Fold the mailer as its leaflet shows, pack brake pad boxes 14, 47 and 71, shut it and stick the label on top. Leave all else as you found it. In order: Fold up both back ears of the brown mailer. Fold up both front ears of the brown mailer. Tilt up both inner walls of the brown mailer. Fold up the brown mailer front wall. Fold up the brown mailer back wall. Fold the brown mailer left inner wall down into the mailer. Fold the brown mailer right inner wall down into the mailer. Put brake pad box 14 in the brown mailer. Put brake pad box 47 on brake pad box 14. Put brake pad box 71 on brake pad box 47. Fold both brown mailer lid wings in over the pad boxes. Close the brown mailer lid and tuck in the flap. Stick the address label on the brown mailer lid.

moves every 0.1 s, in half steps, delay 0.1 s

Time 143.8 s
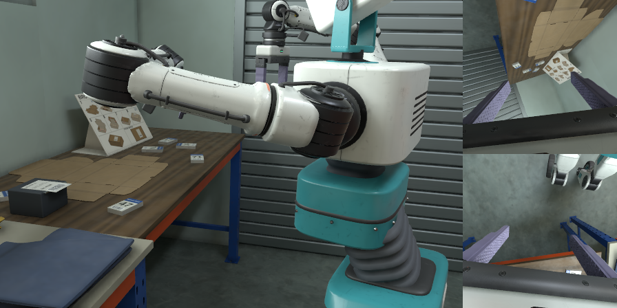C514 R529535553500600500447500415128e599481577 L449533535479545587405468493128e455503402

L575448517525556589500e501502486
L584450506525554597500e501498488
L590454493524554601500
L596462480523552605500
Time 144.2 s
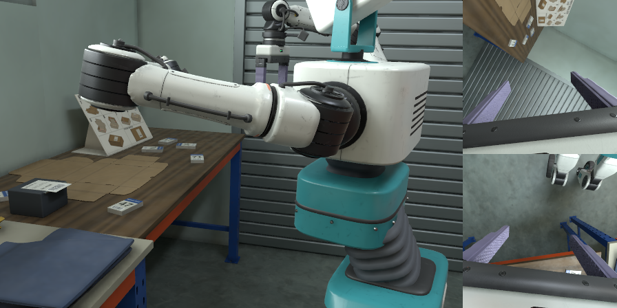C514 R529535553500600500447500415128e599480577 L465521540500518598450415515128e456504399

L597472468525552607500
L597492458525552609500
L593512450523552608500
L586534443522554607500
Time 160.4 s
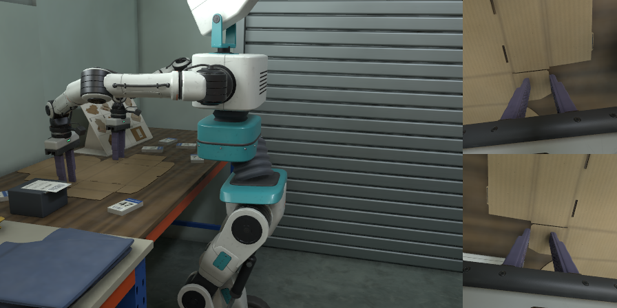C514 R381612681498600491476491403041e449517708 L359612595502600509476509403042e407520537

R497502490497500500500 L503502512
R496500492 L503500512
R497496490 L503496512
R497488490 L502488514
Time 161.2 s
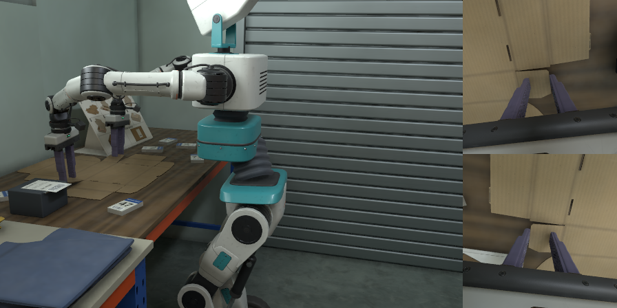C514 R381607681498600492476491403042e449515708 L359607595502600508476509403042e407519537

R492454461 L511454538
R488456446 L514456554
R486464436494500501500 L517464563
R483478427485500504500 L520478573514502495500
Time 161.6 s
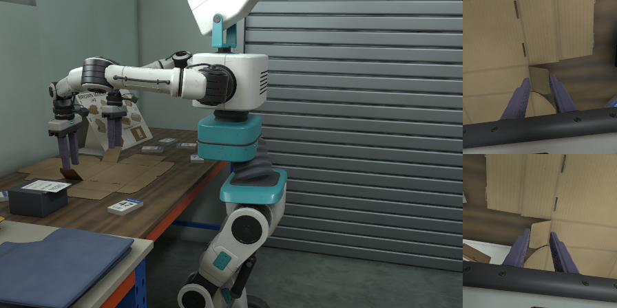C514 R379597674497600492476492403042e448510705 L361597602502600508477508403042e407514540

R484496422476500505500 L519496577523502493500
R482518424474498505500e494524495 L520518576528500493500
R485538431471498505500e497532500 L518536569529500492500
R489556449471500505500e503546510 L514556551527500491500
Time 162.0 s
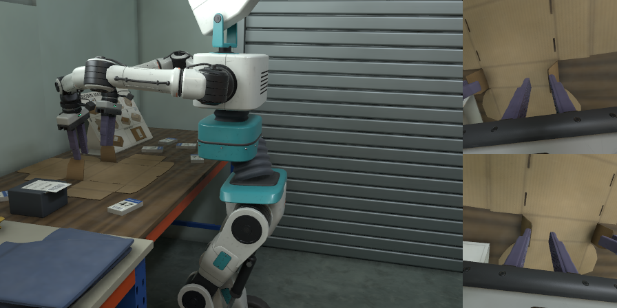C514 R375593657493597476477476406039e446510702 L365593619505597524477525406039e407514545

R490558460471500505500e506556515 L509560542529500492500
R492540471474500508500 L505542529526500495500
R498538483478500506500 L505538514522500497500
R499526494486500502500 L502526507514500498500
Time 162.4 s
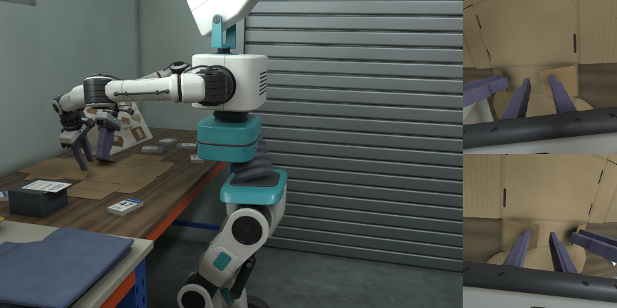C514 R373605650490590458479457412040e447521704 L367605626510590542478543412040e407526543

R500506500 L500506500504500498500
R502480504506500499500 L500480497494500501500
R502460511512500497500 L497460490488500503500
R505444524518500496500 L495444476482500504500e498442503
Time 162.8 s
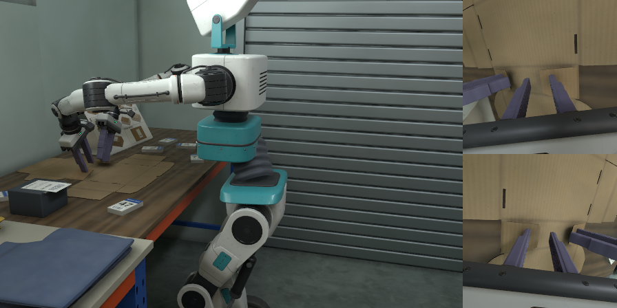C514 R373604651490590457479456413040e448523705 L367604626510590543479544413040e407528541

R511442536524500495500 L493442462476500505500
R519442547525500494500 L494442448475500506500
R533448555522500494500 L503448437478500506500
R560470550518500496500 L529468429482500504500
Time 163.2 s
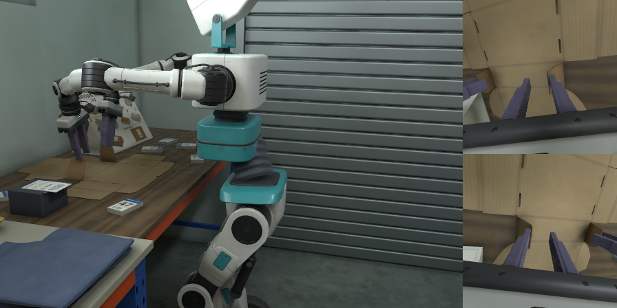C514 R377591659493596473477472407040e448512705 L366591617506596527477528407040e407515541

R588494539514500495500 L560494425486500502500
R601512529511500496500e556474552 L577512428489500502500
R604522519508500496500e556480548 L584524433492500501500
R605528514505500496500e556492545 L586530437493502500500
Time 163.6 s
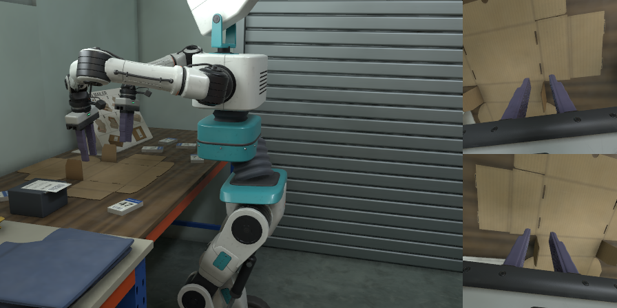C514 R396591667495598483476482404040e459504716 L379590601503598517477518404040e410507526

R605532514505500496500e557498544 L586530440496502499500
R604532511505500496500e553498536 L586532443496500499500
R604534511505498496500e553514536 L586534443493500500500
R600542511505498496500e554534538 L582540445493500500500
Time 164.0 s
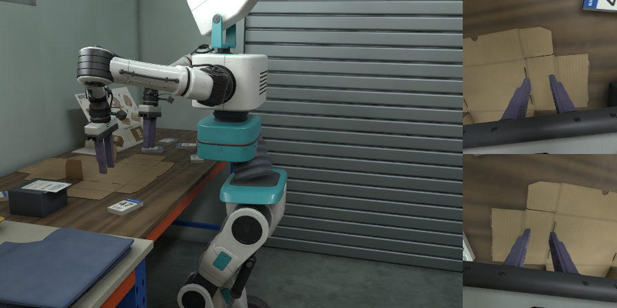C514 R419597670496599487476486404040e472502725 L398598587503599513476514404040e415506511

R588550509504500498500e545544529 L575548451496500499500
R553554503e524542518 L549556472
R520554497501500498500e494536501 L519556492498500499500
R502542497 L503540502e488516519
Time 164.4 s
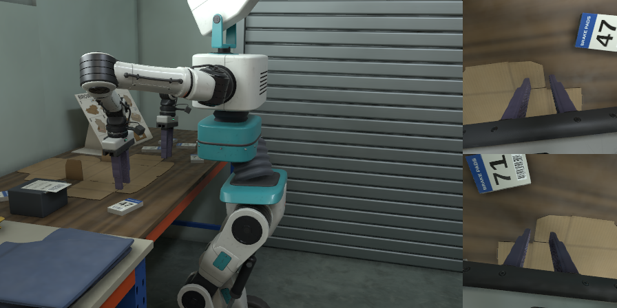C514 R435608672497599489476489404040e481511732 L412608579502599511476511404040e419509503

R500524500 L499524502e493506510
R500508500 L499508502
hold
hold
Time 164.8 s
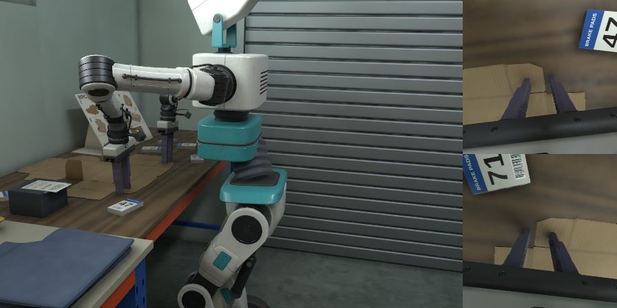C514 R435612671497599490476490403040e479513731 L411612579502599510476510403040e417511505

R496506485 L505506516
R492504471 L508504529
R493500472 L507500528
R495496486 L502496514
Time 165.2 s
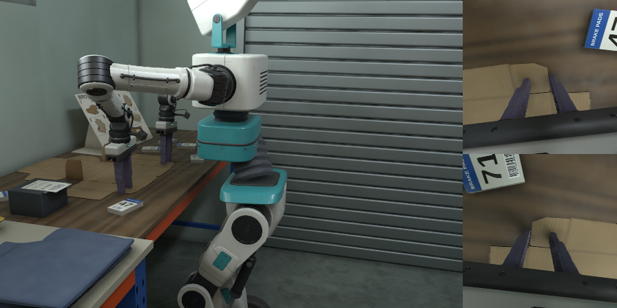C514 R434612669498600491476491403041e476513730 L412612582502600508476509403042e416511508

R496488489 L502488511
R497478488 L502478514
R496470485 L502468517
R495464481 L504464521
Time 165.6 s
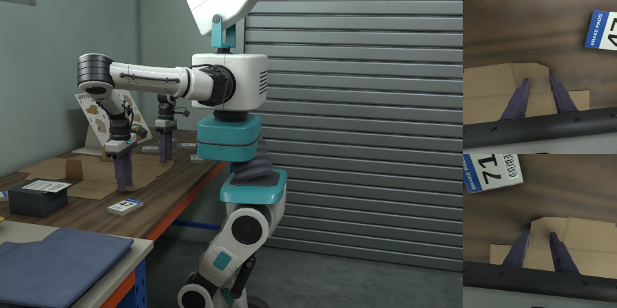C514 R434609668498600492476491403042e476512729 L412609582502600508477508403042e415510509

R492458471 L507458528
R489454462 L508454539
R487456448 L513456552
R484464438 L516464562e487478540
